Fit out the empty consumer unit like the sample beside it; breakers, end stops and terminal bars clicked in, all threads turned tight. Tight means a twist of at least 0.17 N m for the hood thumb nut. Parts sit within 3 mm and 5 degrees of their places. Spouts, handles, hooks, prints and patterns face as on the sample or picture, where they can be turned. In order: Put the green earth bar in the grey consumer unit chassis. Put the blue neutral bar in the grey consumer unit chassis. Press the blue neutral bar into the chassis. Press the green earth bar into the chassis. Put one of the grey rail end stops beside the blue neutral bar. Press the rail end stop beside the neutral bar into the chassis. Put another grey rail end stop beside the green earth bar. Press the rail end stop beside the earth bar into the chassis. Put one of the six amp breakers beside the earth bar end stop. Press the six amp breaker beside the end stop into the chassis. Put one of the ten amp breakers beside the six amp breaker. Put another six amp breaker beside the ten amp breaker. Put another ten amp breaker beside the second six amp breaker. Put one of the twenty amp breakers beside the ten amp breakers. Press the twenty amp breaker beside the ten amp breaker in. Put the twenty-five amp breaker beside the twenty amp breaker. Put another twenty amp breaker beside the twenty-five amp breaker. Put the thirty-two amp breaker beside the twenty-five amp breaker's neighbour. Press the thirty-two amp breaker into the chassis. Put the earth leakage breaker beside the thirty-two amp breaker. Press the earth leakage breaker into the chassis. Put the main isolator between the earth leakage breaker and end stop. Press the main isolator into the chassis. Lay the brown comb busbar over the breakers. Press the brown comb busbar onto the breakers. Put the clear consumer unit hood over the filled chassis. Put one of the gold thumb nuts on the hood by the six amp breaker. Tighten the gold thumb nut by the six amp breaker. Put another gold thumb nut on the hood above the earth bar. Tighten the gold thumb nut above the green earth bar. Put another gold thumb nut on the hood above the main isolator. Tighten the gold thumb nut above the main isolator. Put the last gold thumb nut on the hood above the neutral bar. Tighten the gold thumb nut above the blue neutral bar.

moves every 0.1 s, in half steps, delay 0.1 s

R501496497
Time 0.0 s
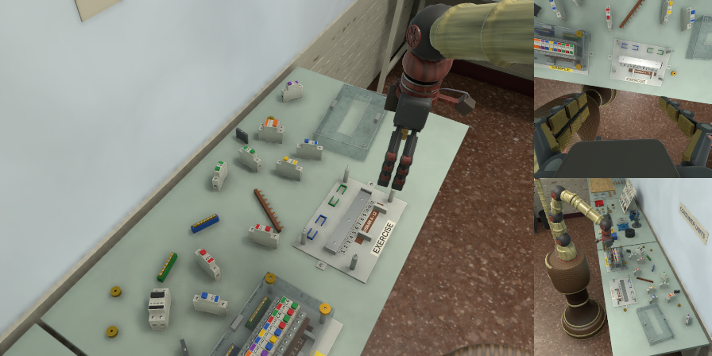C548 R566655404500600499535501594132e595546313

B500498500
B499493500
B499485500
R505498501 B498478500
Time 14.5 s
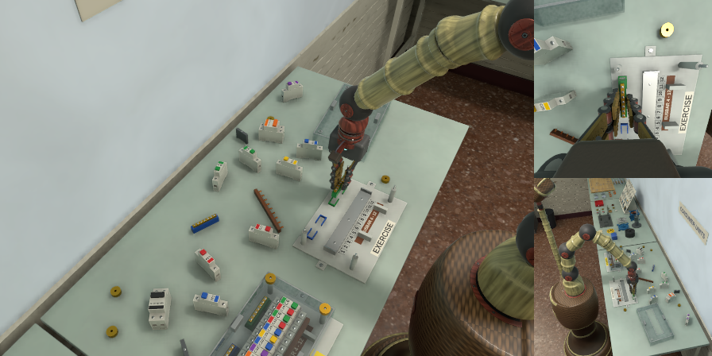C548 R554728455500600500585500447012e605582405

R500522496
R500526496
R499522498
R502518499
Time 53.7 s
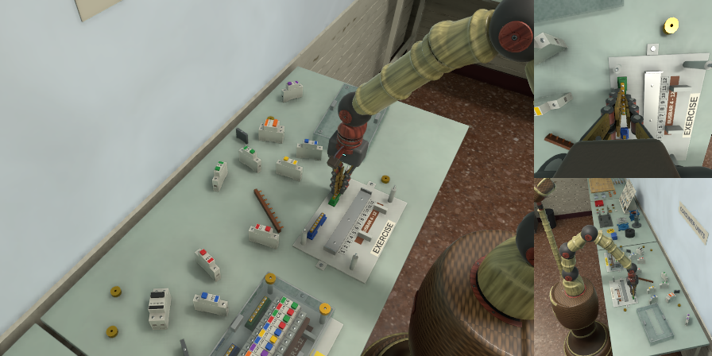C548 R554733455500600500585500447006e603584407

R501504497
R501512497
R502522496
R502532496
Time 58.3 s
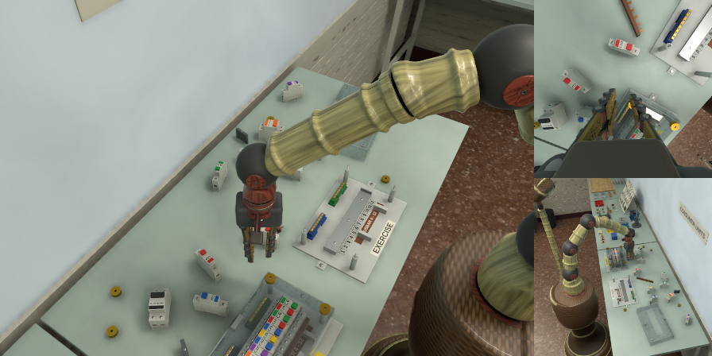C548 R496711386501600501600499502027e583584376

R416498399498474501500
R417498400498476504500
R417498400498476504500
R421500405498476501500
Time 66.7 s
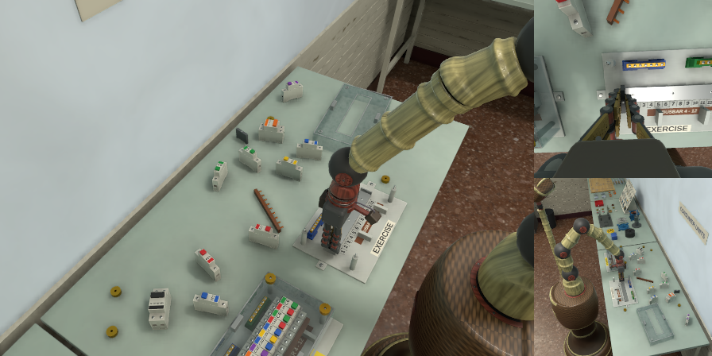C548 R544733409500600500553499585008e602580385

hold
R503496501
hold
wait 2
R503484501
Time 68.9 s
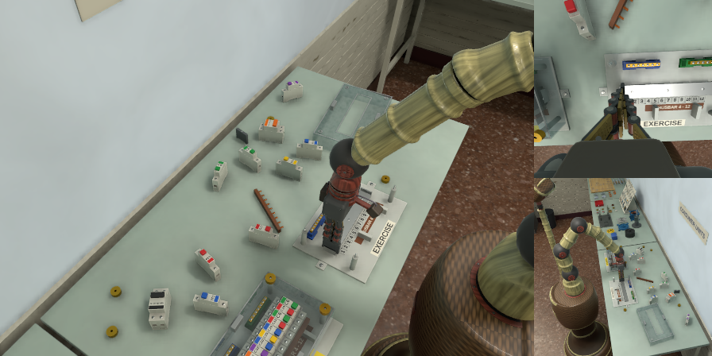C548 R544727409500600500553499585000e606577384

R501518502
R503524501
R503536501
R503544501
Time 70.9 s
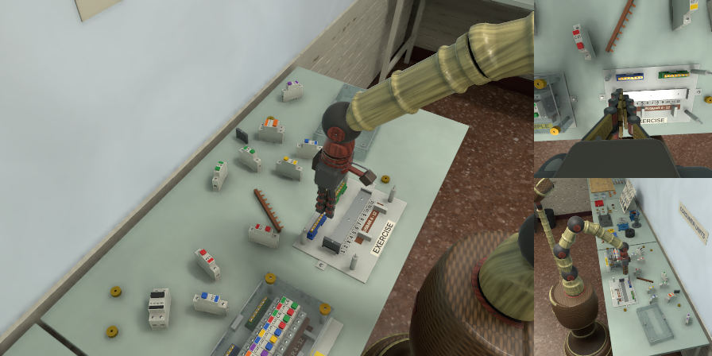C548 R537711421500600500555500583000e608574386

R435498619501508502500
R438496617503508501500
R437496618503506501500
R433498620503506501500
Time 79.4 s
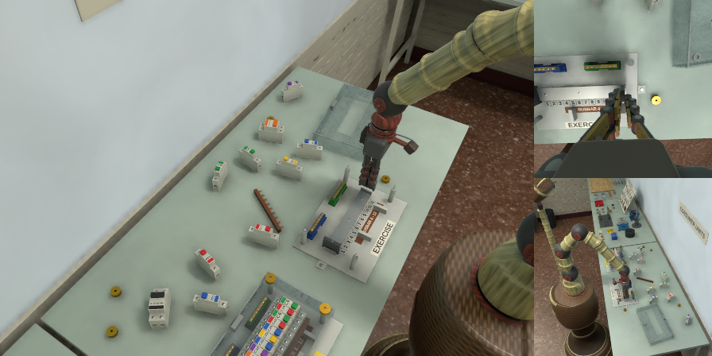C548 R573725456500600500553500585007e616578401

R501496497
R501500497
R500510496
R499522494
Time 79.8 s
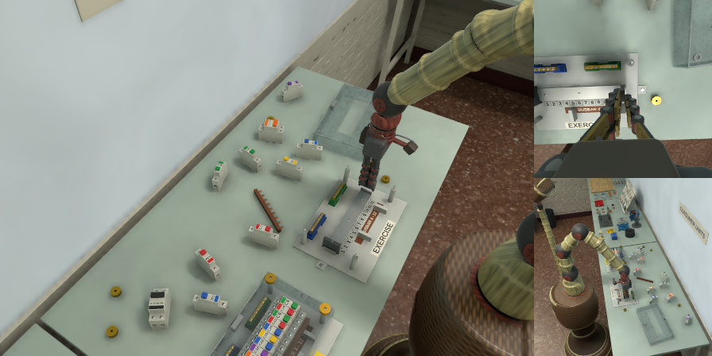C548 R573726456500600500553500585007e616578402

R500526496
R502522499
R504514500
R504508500
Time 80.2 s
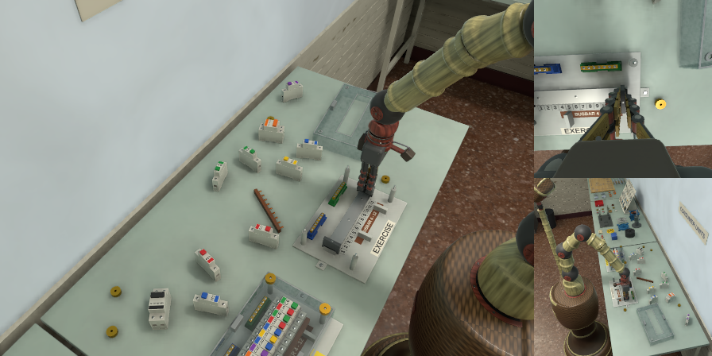C548 R573732455500600500553500585007e613580405

R502504499
R502502499501500502510
hold
hold
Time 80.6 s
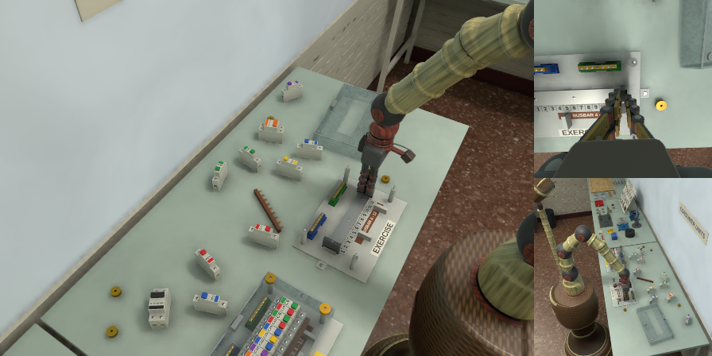C548 R573733456499600500553500585007e613581405

hold
hold
hold
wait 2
R501484497
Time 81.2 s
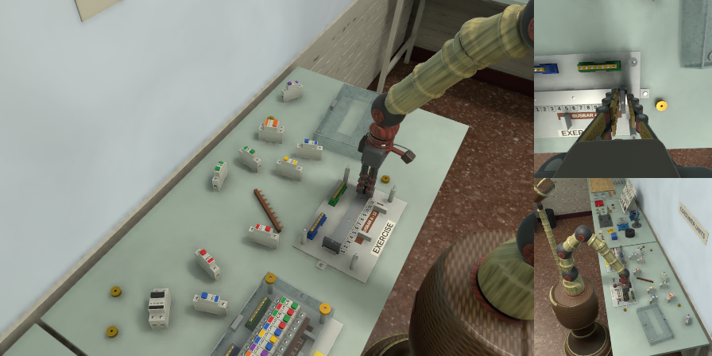C548 R573733456500600500553500585018e613581406

R501472497
R500466500
R502470499
R502480499
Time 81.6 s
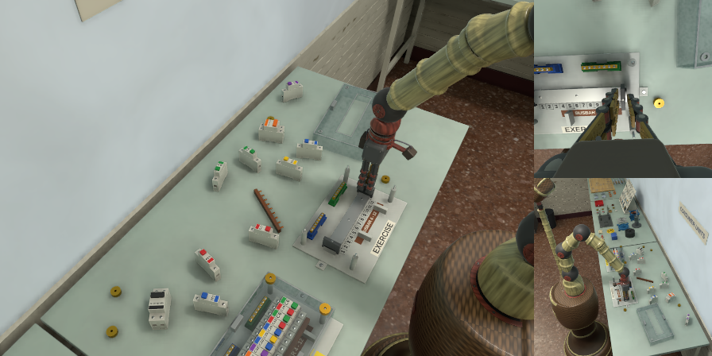C548 R573729456499600500553500585018e615579403

Re487490514
hold
R501500497499502498482
hold
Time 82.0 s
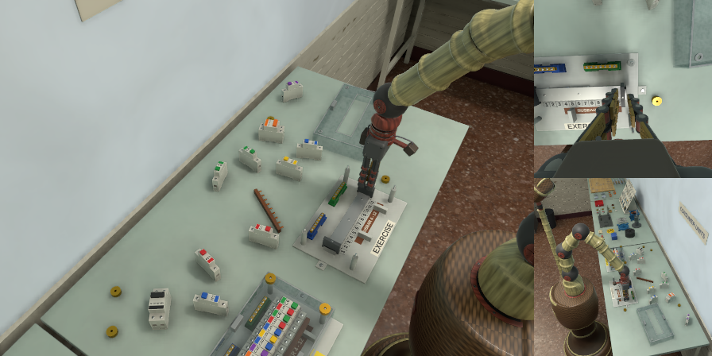C548 R573727456500600500553500585018e615577403

R502496496500500500500
hold
hold
hold
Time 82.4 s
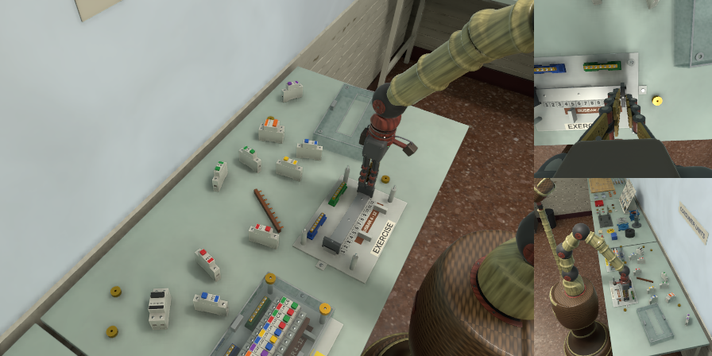C548 R573727456500600500554500584007e615577403

hold
hold
R502504499e490500510
R502512499e487504514
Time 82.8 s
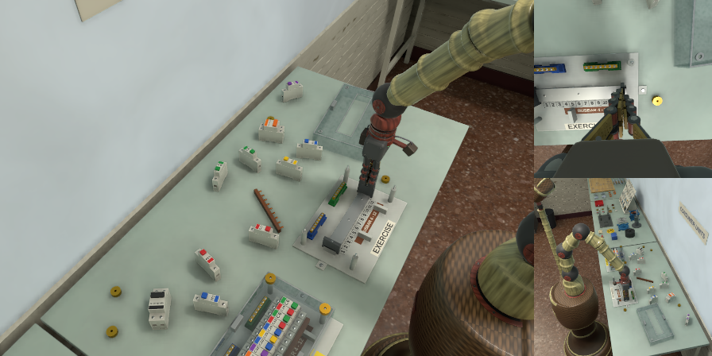C548 R573727456500600500554500584000e615577403

R502520499
R501524497
R501536497
R501544497
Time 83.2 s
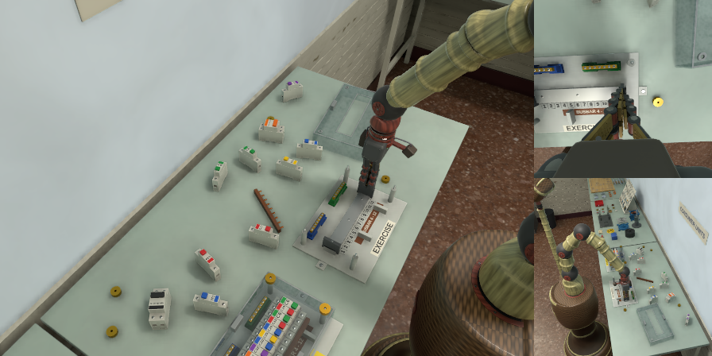C548 R573728456500600500554500584000e613578405

R502534499
R502518499
R501500497
R502486496
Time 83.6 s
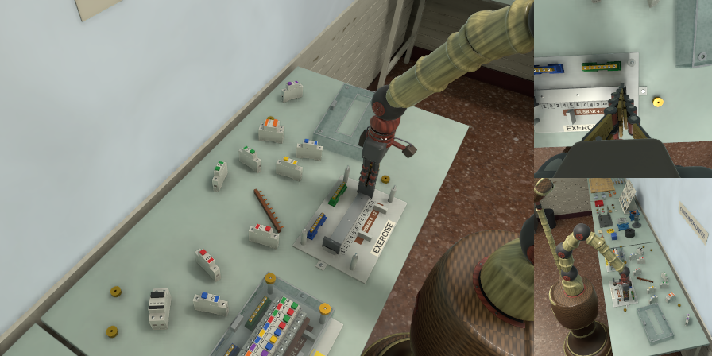C548 R573728456500600500554500584000e613578405

R503484498
R505486497
hold
hold
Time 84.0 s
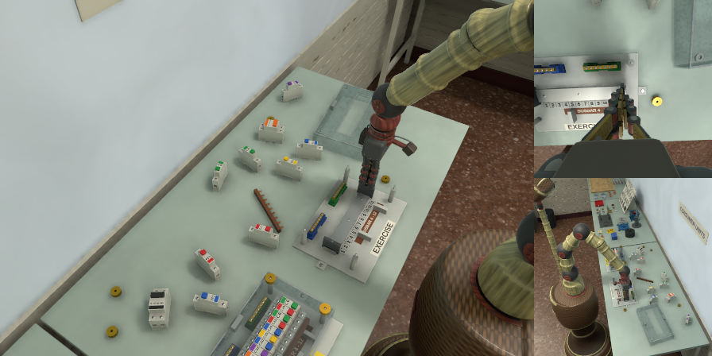C548 R573727456500600500553500584000e614577403

R501480497
R499458498
R488432500
R469422502500498500540
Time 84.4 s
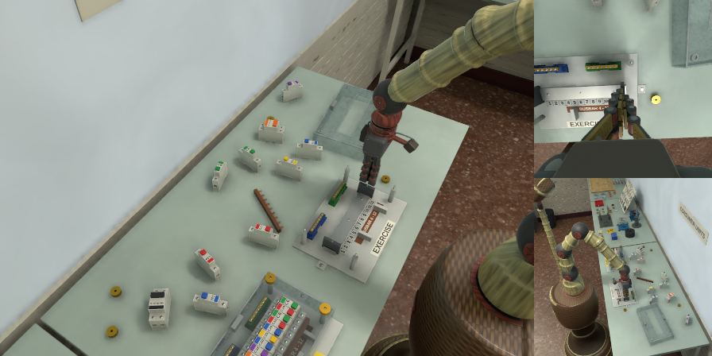C548 R573723456500600500554500584000e616575401

R431442508500494500540
R394472513500490500540
R373494516500490500540
R367498517500490500540
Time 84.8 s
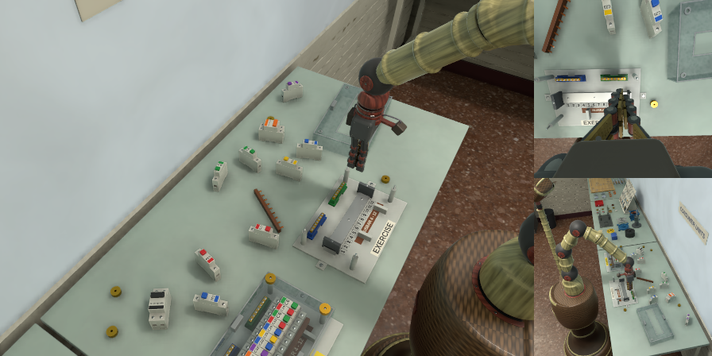C548 R559711458500600500550500587000e613574399

R368498516500490500540
R369496514499490503540
R369498514500488504540
R366496516500488504533
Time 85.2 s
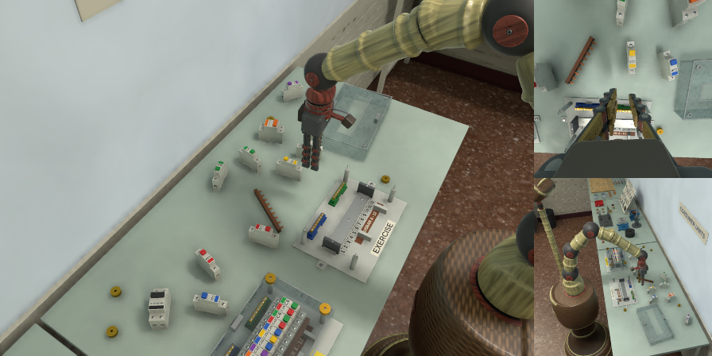C548 R530711462501600500544500590029e596582407

R366498516501490502500
R367498517501490502500
R367500517501490502500
R368498516500488504500
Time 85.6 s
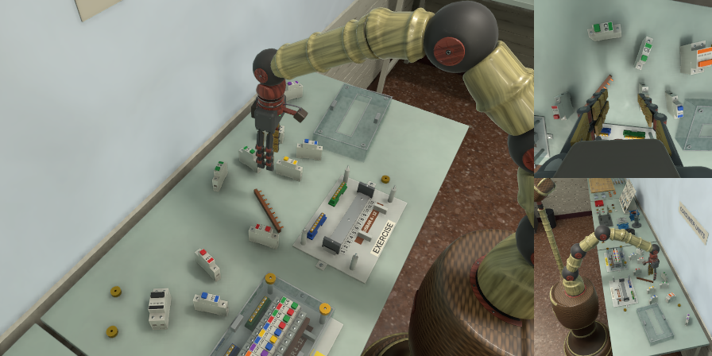C548 R501711466501600500536500593062e578594413

R381500514500488504500
R399502513502490503500
R424516509501494502500
R448528507
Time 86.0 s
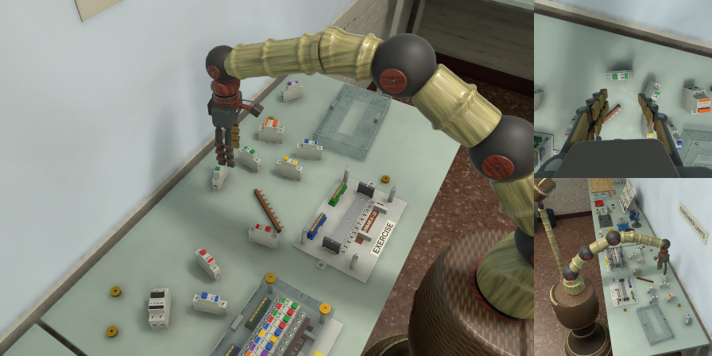C548 R475711469501600500529500596062e562611417

R477528504
R494518501
hold
R503500498
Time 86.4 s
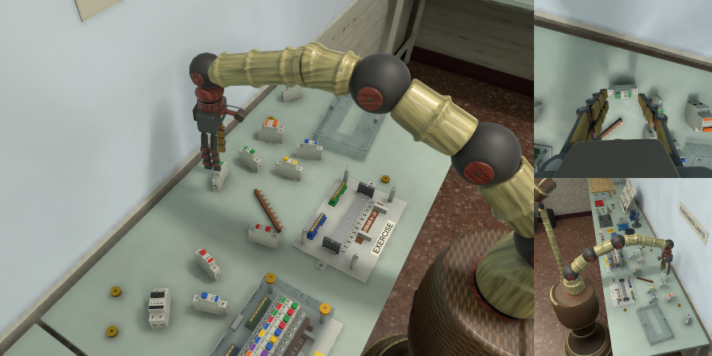C548 R468717470501600500528500596062e556619419

hold
hold
hold
hold
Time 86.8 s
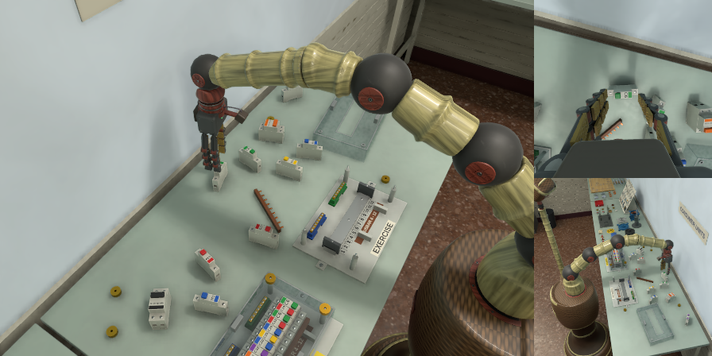C548 R468717470500600500528500596062e556619419

R506496499
hold
hold
hold
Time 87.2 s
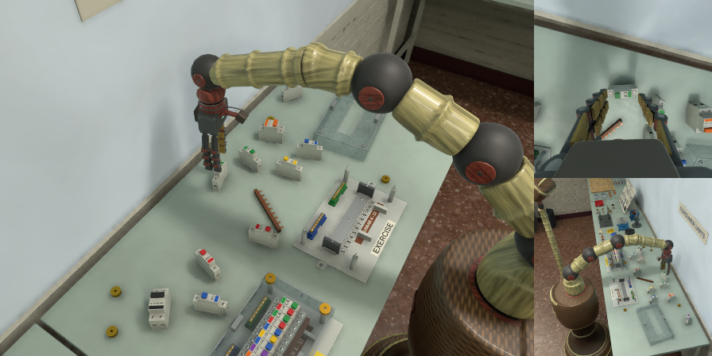C548 R468717470500600500528500596062e556619419

R502508499
R501522497
R502532496
R503532498501500502471
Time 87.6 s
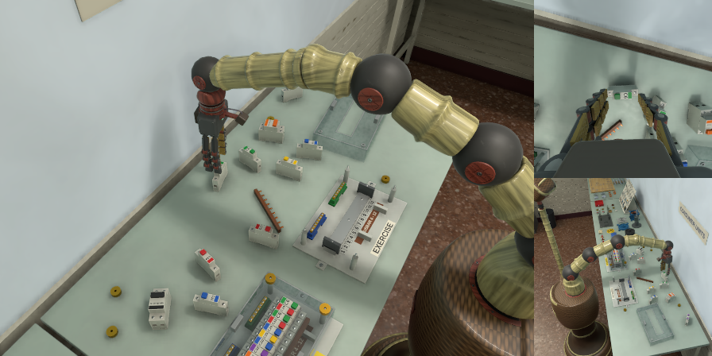C548 R468720470500600500528500596062e556620419

R503528498
R502518499
R502508499
hold
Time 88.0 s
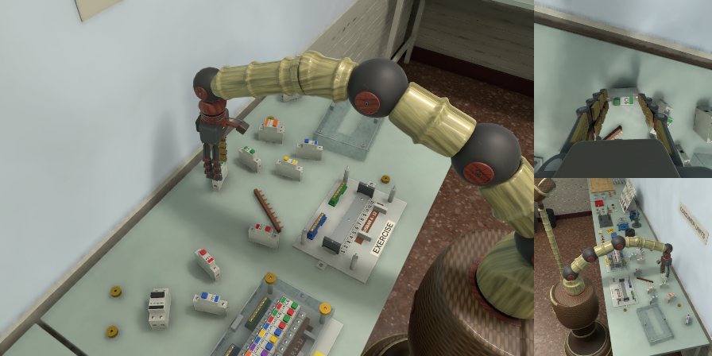C548 R468726470500600500528500596062e555622420

hold
hold
R503496498
hold
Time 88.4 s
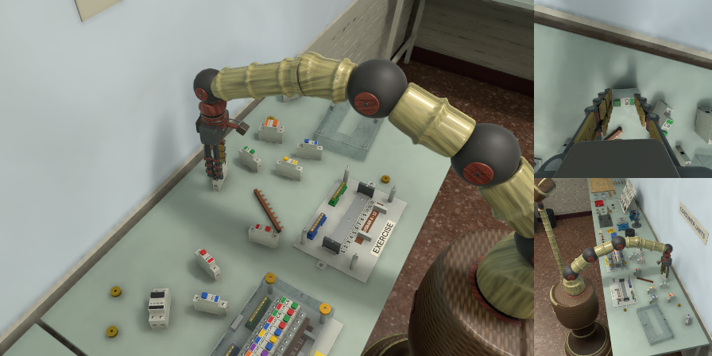C548 R468727470500600500528500596043e555623420

hold
R503478498
R503458498
R502424499
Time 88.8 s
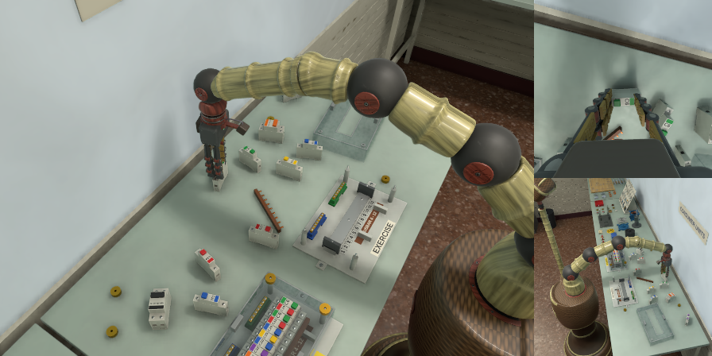C548 R468726470500600500528500596043e555622419

R503402498
R512390497
R531400494499496498500
R557430487499482498500
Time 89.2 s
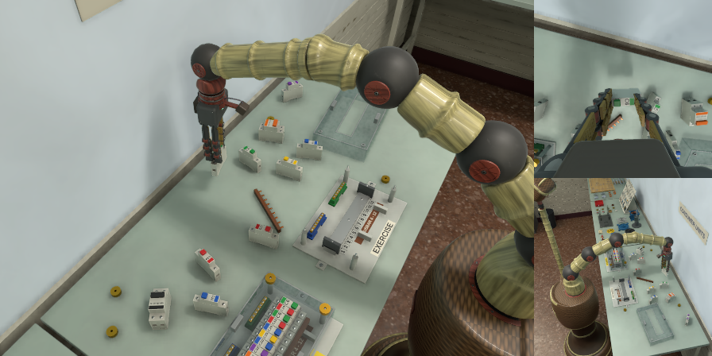C548 R469707470499600500528500596043e559614418

R584464481499466498500
R609490476499456498500
R622494475500454500500
R628496474501454497500
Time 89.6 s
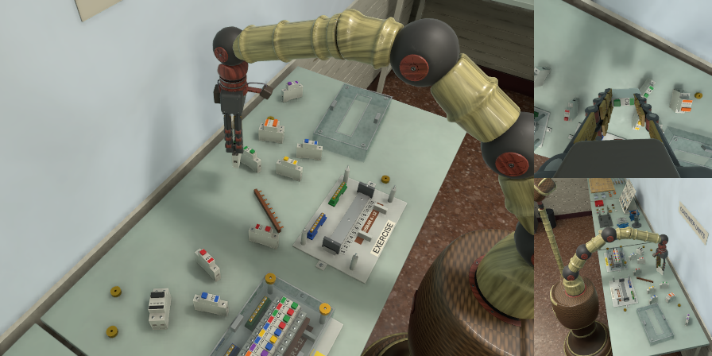C548 R485698466499600500506500600043e572598413

R630496473501454497500
R627498472501454497500
R627496472499454498500
R627496472500452496500
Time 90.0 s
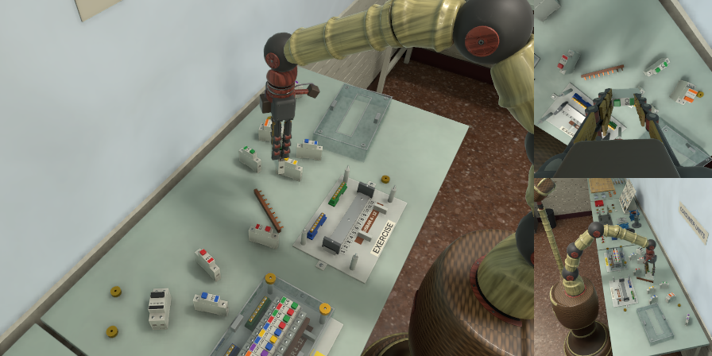C548 R513699461499600501472499596043e591583405

R630496473500452496500
R628496474501454497500
R628496474499454498500
R622498475501456497500
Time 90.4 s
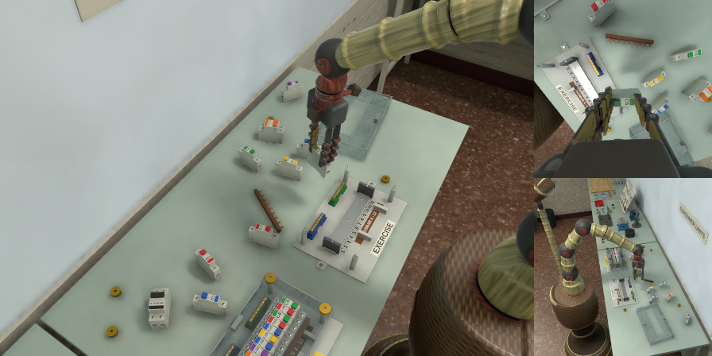C548 R540699455499600500440499580043e609574397

R611500477501458497500
R587506482500466496500
R563518489500474496500
R540538497499486498500
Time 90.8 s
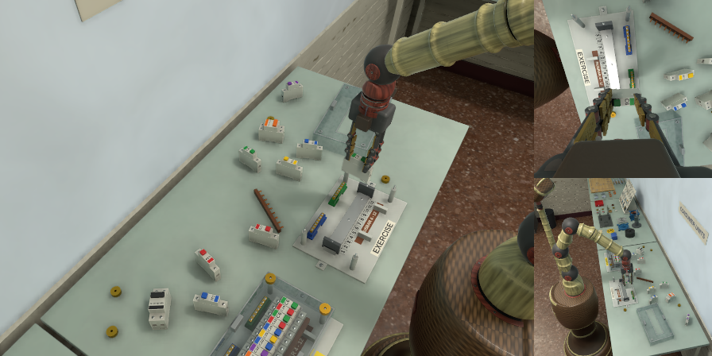C548 R564699450499600500419499559043e623570388

R525552504
R516558504
R509554504502500499500
R505536501
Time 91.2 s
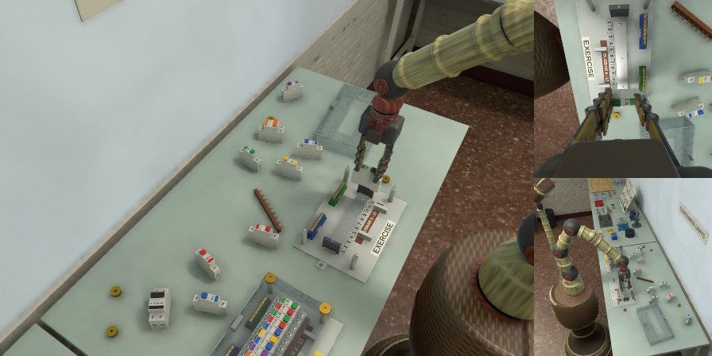C548 R570710450500600499415500553043e622571392

R502520499
R502504499
hold
hold
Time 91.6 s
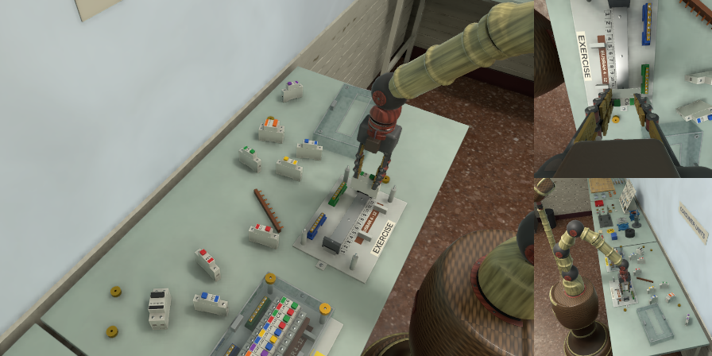C548 R570716450500600500415500553043e619573395

R505506501502500503500
R509516504504500507500
R511520503
R508518502
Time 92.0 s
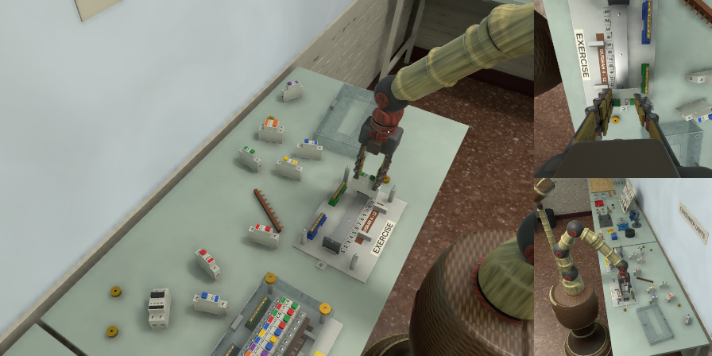C548 R571718451498600501415497553043e619574395

R502518503
R499516503498502497500
R498516501497502495500
R500518500498500497500
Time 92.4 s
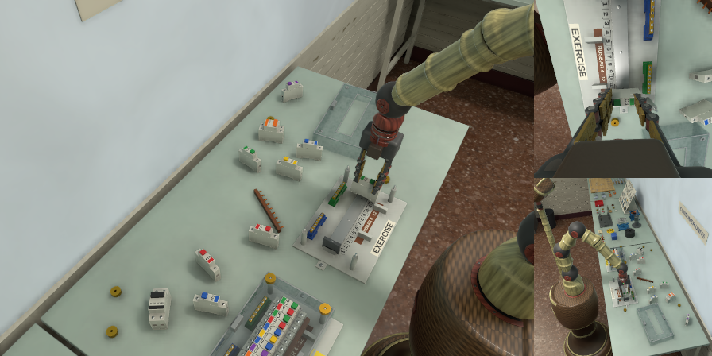C548 R572723452498600501416498554043e617575398

R502522499
R503526498
R503538498
R502548496
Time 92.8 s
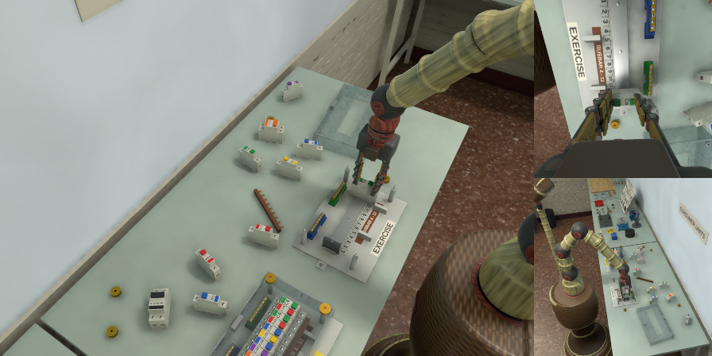C548 R571725452499600500416500554043e615577401

R502548496
R502546496
R502534496
R502520496
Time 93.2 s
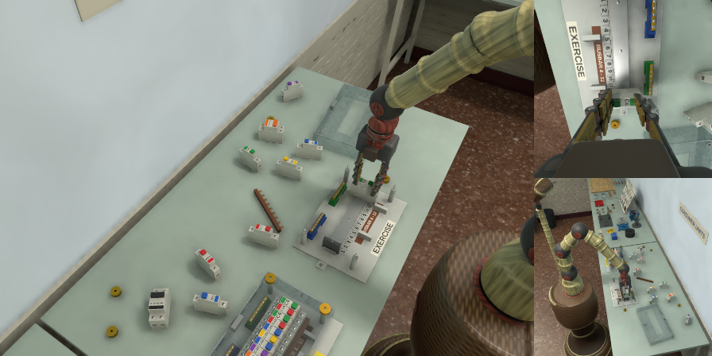C548 R571725452501600500416500554043e614577402

R502504496
R502492496
R503488498
hold
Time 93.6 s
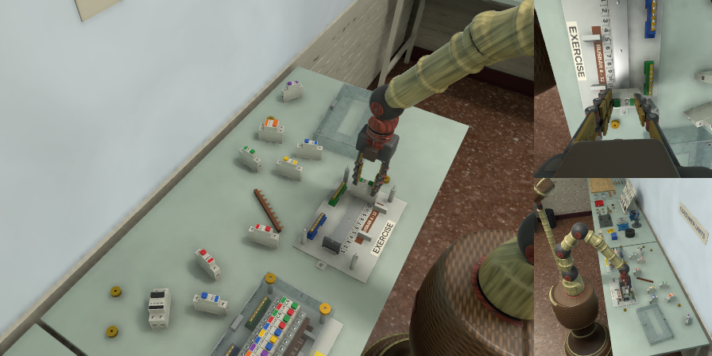C548 R571725452501600500416501554043e615577400

Re495492507
hold
hold
R502492496501500502515
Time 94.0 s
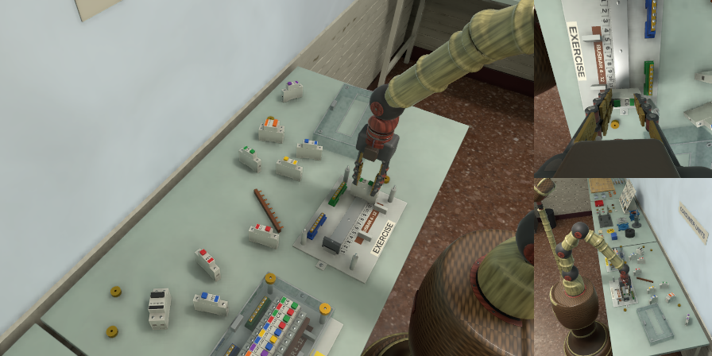C548 R571725452501600500416501554043e615576400

R502494496
R501502497
hold
hold
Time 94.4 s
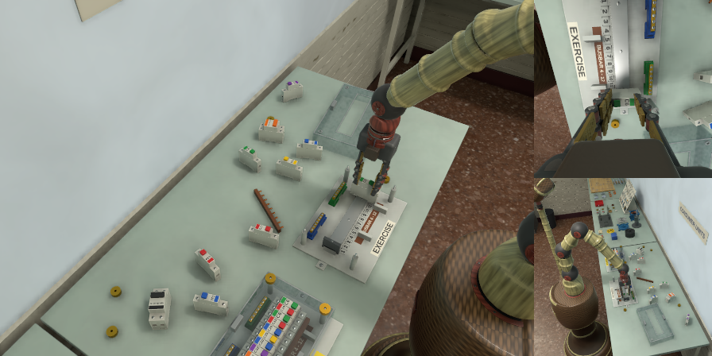C548 R571725452500600500416500554043e615576400

hold
hold
hold
R502496499500500500475
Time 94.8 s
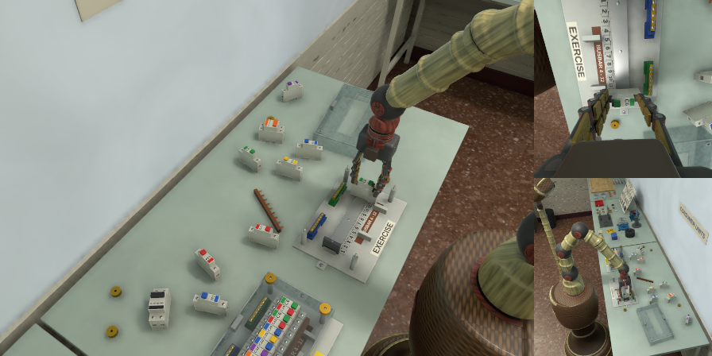C548 R571725452500600500416500554058e615576400

R502498499
hold
hold
hold
hold
